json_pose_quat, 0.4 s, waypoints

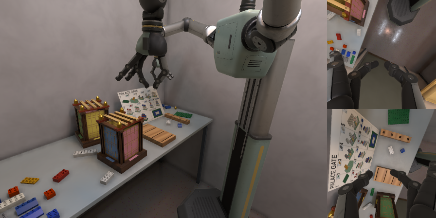R 420 -434 384, -7 -13 -99, -90 44 1, 40, tips 0 -30 145, 23 102 129, 0 28 147, -23 101 131. L 500 316 496, 0 0 -100, -93 38 0, 12, tips 0 15 145, 23 -95 136, 0 -14 147, -23 -103 129. Base. Camera 517 845 604, -10 -93 -34, -99 10 4
{"right": {"position": [0.420, -0.434, 0.384], "rotation": [0.065, 0.528, -0.846, 0.034], "gripper": 0.040, "thumb": [0.000, -0.030, 0.145], "index": [0.023, 0.102, 0.129], "middle": [0.000, 0.028, 0.147], "ring": [-0.023, 0.101, 0.131]}, "left": {"position": [0.500, 0.316, 0.496], "rotation": [0.001, -0.558, 0.830, -0.002], "gripper": 0.012, "thumb": [0.000, 0.015, 0.145], "index": [0.023, -0.095, 0.136], "middle": [0.000, -0.014, 0.147], "ring": [-0.023, -0.103, 0.129]}, "base": [0.000, 0.000, 0.000]}

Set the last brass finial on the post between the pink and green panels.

{"right": {"position": [0.359, -0.536, 0.296], "rotation": [0.128, 0.496, -0.856, 0.068], "gripper": 0.041, "index": [0.023, 0.103, 0.130], "middle": [0.000, 0.029, 0.147], "ring": [-0.023, 0.103, 0.129]}, "left": {"rotation": [0.001, -0.558, 0.830, -0.001], "index": [0.023, -0.098, 0.133]}}
